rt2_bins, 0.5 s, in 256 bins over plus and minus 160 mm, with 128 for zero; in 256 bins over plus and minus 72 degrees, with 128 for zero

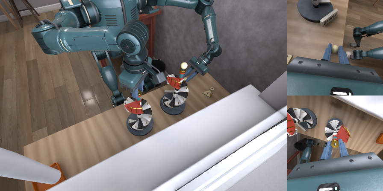R 568 -170 269, 1 0 -100, 48 -88 1, 23. L 478 201 26, -5 -70 -71, -100 7 0, 22. Base. Camera 833 -307 677, -49 29 -82, 53 85 -1

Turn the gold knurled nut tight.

0 128 128 129 128 128 71 255 128 128 128 128 128 128 255 128 128 128
